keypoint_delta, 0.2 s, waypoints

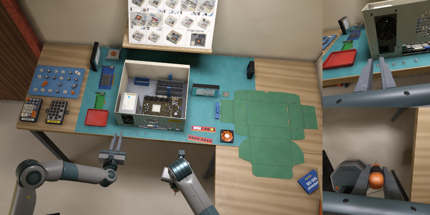R 52 1336 294, -1 100 0, 96 1 -29, 29. L -242 1492 591, 10 34 93, 99 0 -10, 18. Base. Camera 2401, -1 89 45, 100 1 0

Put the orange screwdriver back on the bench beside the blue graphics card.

R500490500509500498492500503 L500490500500500500500500500 B500500500
